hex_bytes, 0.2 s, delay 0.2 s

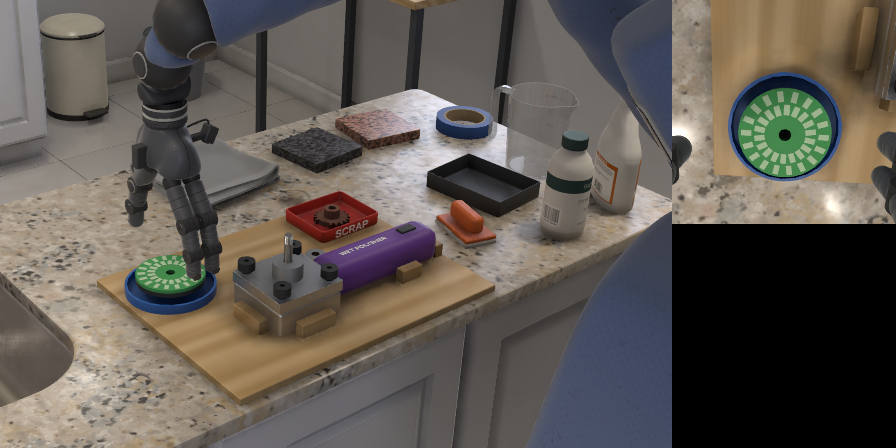R -204 771 1386, 0 100 0, 65 0 -76, 151, tips 0 -87 177, 15 86 178, -15 86 178. Base. Camera 1784, 2 47 88, 100 -4 0

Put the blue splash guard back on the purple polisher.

8047F992C80080080002E800800800800800800800800800800800800
